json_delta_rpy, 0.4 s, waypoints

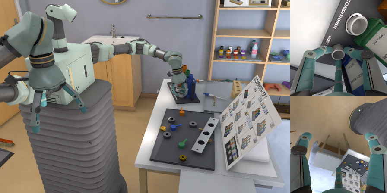R 278 -418 1175, 0 0 -100, 0 100 0, 142, tips 0 -82 147, 71 41 147, -71 41 147. L 530 447 838, 19 7 -98, 11 99 9, 35, tips 0 24 146, 23 -13 146, -22 -13 146. Base. Camera 713 -905 1537, -27 84 -47, 96 29 -2

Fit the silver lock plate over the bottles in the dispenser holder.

{"right": {"position": {"x": 0.0, "y": -0.2, "z": -0.1}, "thumb": {"thumb_x": 0.0, "thumb_y": 0.1, "thumb_z": 0.0}}, "left": {"position": {"x": 0.0, "y": -0.3, "z": 163.1}, "grip": 0.29, "thumb": {"thumb_x": 0.0, "thumb_y": 3.5, "thumb_z": 0.0}, "index": {"index_x": 2.4, "index_y": -1.4, "index_z": 0.0}, "middle": {"middle_x": -3.0, "middle_y": -1.6, "middle_z": 0.0}}}
